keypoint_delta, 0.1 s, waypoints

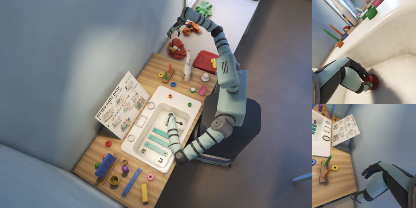R 47 1204 1214, 0 100 0, -98 0 -19, 50, tips 12 8 105, 18 71 106, 3 71 105. L 6 1575 696, 0 100 1, 1 1 -100, 13, tips 13 -24 104, 18 -52 105, 3 -49 105. Base. Camera 1597, -7 88 47, 100 8 0

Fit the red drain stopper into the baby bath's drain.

R500500500504500502495500499t500500500i500501500m500500500 L501510501499500511499501485t504468485i499520491m501510495 B500501500
